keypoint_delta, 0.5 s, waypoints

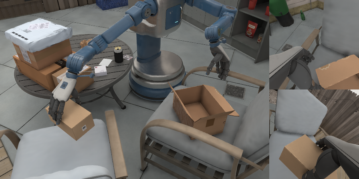R -401 874 908, -3 100 -6, -51 -7 -86, 136, tips 28 2 179, 32 169 168, 7 153 178, -17 149 172, -41 151 144. L 506 888 1230, -32 82 -47, -86 -46 -23, 122, tips 21 5 176, 30 -138 178, 6 -138 178, -18 -139 173, -39 -138 151. Camera 1538, -3 63 78, 100 4 0

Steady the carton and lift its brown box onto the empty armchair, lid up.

R484604497490500485502497511t497520501i500500500m501489501r501490502l500500500 L501499499493498502501503502t500500501i500500500m500500500r500500500l500498499
